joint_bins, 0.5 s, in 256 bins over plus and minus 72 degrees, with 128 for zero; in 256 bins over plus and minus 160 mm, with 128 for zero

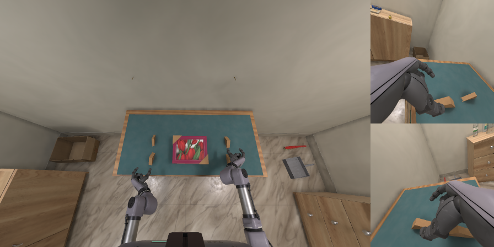R joints -24 9 105 136 48 -36, 377 -328 122, 81 4 -58, -6 -99 -16, 46, tips 15 5 124, 24 88 125, 5 43 74, -11 40 66, -27 38 59. L joints -44 -1 116 125 38 -36, 253 263 125, 78 -11 -62, -2 -99 15, 46, tips 15 -5 125, 24 -88 125, 5 -43 74, -11 -40 66, -27 -38 59. Torso joints 627. Base. Head 0 67. Camera 218 0 956, 39 0 -92, 0 -100 0

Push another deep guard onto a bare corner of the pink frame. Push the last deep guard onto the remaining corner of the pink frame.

139 126 111 123 122 132 84 128 137 128 127 119 128 128 128 128 128 128 128 128 128 128 140 126 114 123 126 131 91 128 121 128 127 137 128 128 128 128 128 128 128 128 128 128 128 128 128 128 128 128
